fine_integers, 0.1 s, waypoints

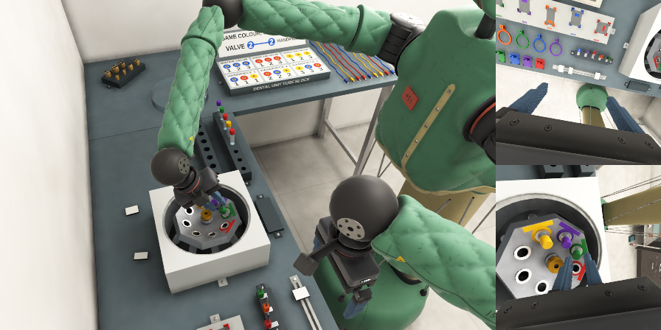R 732 8 152, -49 -1 -87, -87 0 49, 22. L 609 377 350, 0 0 -100, 0 -100 0, 110. Base. Camera 853 607 947, -23 -65 -73, -95 31 2
73221,797,15208,19306,-19270,-5026,2200,60945,37730,34965,31401,5,-35,11000,0,0,0

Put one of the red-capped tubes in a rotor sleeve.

70800,-5859,16959,19190,-20579,-4213,3100,60910,37731,34988,31411,5,-16,11000,13,4,1
